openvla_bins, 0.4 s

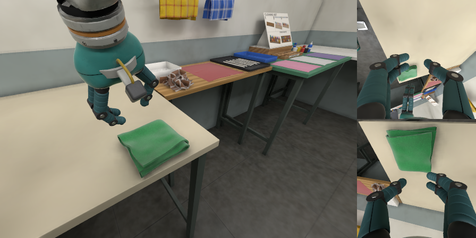R -96 -24 292, -6 50 86, -79 51 -35, 41, tips 0 -30 145, 12 29 147, -12 29 147. L -306 40 182, 15 44 89, -53 -72 45, 30, tips 0 24 146, 12 -23 147, -12 -23 147. Base. Head -33 34. Camera 1061, 0 -83 -56

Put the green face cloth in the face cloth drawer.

146 117 139 89 122 152 89 128 127 128 128 128 128 128 129 128 128 128 128 128 128 128 61 128 128 128 128 128 128 128 128 128 128 128 128 128 128
